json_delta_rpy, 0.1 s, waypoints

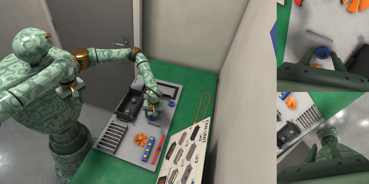R 312 30 293, 0 1 -100, -4 -100 -1, 40. L 511 364 27, 0 0 -100, -88 -48 0, 60. Camera 887 -198 918, -46 53 -71, 76 65 -1

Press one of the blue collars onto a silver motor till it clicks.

{"right": {"position": {"x": -0.4, "y": -0.1, "z": 0.4}}, "left": {"position": {"x": 0.2, "y": -0.4, "z": -0.2}, "rotation": {"roll": 0.3, "pitch": -0.1, "yaw": 0.1}}}
